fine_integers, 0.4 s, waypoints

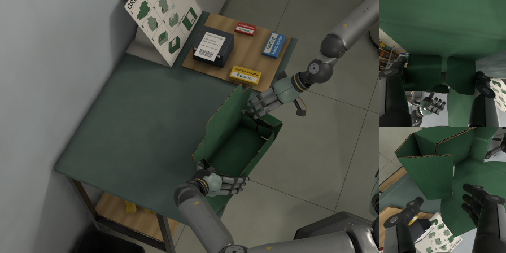R 510 -181 915, 63 36 -69, 22 77 60, 80, tips 0 -50 145, 23 48 147, 0 48 146, -23 48 146. L 555 52 838, -14 -75 -64, 98 -17 -2, 126, tips 0 77 144, 23 -77 145, 0 -79 144, -23 -85 140. Base. Camera 284 731 2371, 24 -45 -86, -92 -40 -5
51043,-18117,91493,5565,23866,7185,8013,0,-5009,14485,2303,4806,14671,0,4775,14642,-2303,4773,14636,55482,5228,83785,18719,15818,-8863,12610,0,7721,14438,2303,-7748,14497,0,-7911,14411,-2303,-8520,13976,0,0,0

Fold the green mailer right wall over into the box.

50921,-18128,91000,5615,23590,7675,8410,0,-5309,14485,2303,5106,14671,0,5075,14642,-2303,5072,14636,55529,5288,83745,18707,15810,-8866,12610,0,7558,14514,2303,-7673,14482,0,-7811,14411,-2303,-8480,14003,5,2,-1
